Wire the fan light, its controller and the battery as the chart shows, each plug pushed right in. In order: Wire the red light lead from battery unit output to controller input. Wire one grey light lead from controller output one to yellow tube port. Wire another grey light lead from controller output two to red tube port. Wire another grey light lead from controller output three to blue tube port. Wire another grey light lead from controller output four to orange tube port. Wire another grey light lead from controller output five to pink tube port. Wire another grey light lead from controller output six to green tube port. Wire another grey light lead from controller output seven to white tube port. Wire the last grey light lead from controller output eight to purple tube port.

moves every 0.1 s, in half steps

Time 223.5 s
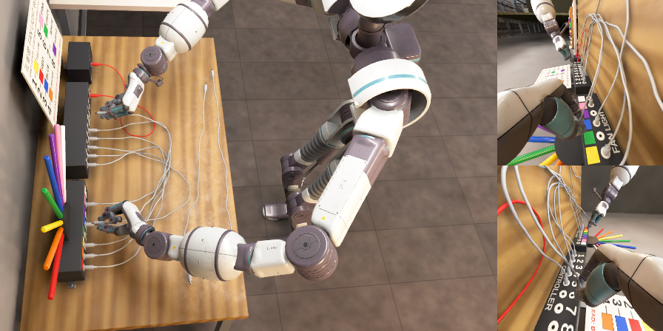C558 R429879524416550480516487402000t519545653i524573656m509556579e536812643 L443878416413550497511513402000t519455653i524427656m509444579e586796370

R499518492502500500500t502511497i502489497 L500522482
R501510496t502510497i502490497 L501512494i502511497
R500504500
hold
hold
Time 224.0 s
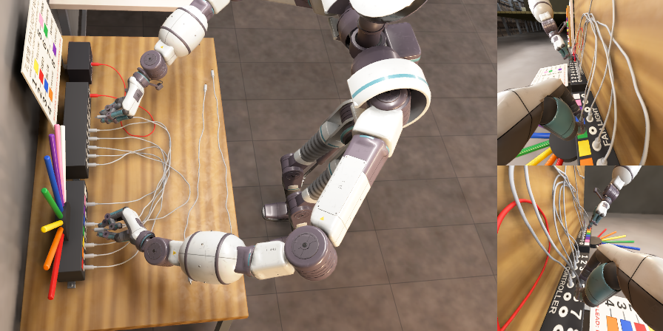C558 R429881523416550480516488402000t519545653i525573656m509556579e535813642 L443881414414550496512512401000t519455653i524427656m509444579e586798371

hold
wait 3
R498510500 L498510500
R496520499500502500500 L494520499500498500500
R492530499500504500500 L492530499
R488528498 L490530499500498500500
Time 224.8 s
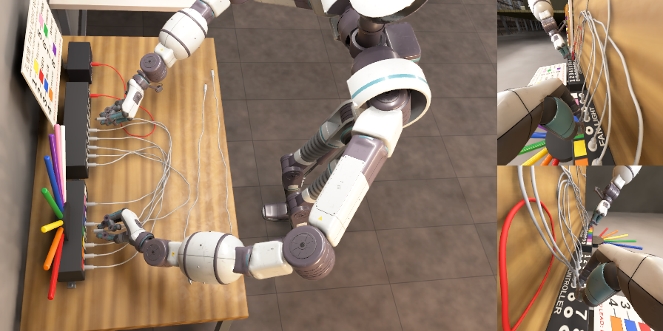C558 R428885523416550481515488402000t519545653i525573656m509556579e536817640 L442885413414550495513512402000t519455653i524427656m509444579e585800372

R488526498500502500500 L490526499500496500500
R488518498 L490520499
R488510498500502502500 L490512499
R488506498 L488504498
R488504498 L488502496
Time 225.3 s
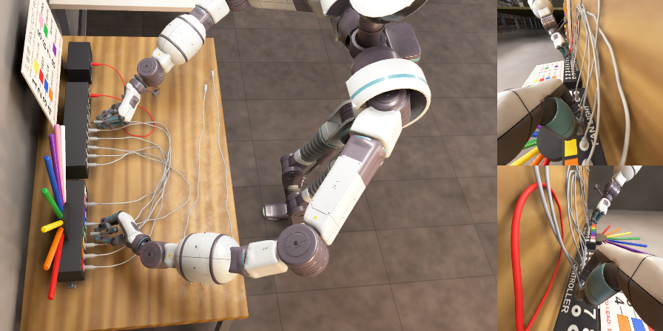C558 R425890522415550482513488402000t519545653i525573656m509556579e536821637 L439889413414550493514512402000t519455653i524427656m509444579e582804375

R486498498 L488500498
R490500497 L492500501
R494502499 L494500499
R496500501t502511497i501489497
Rt502513496i501487496 L498500500
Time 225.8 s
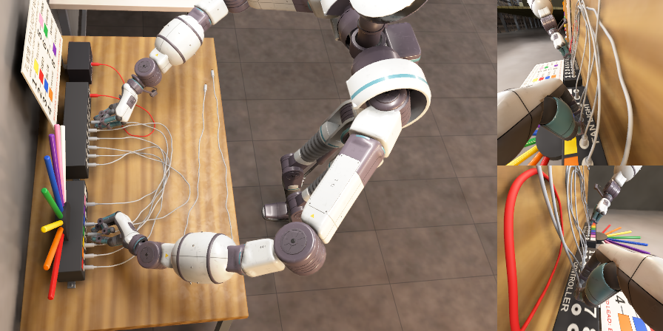C558 R423889522415550482514488402000t519545653i525572656m509556579e535821635 L437889413414550493514512402000t519454653i524427656m509444579e581804376

Rt503515495i502485495 L498502500
Rt503517494i503483494
Rt503519494i503481493
Rt503521493i503479492 Lt502487496i502514496
R494502501 L496502497t502485495i502516495
